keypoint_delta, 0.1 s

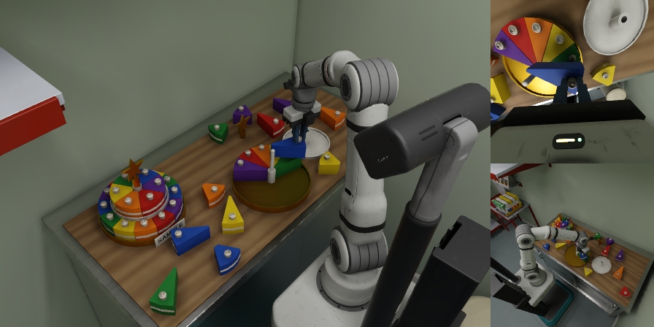R 171 875 1067, -1 100 0, 85 0 53, 18. Base. Camera 1941, 0 68 73, 100 0 0

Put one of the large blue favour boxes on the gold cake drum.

R519500486507501501497500500 B500500500
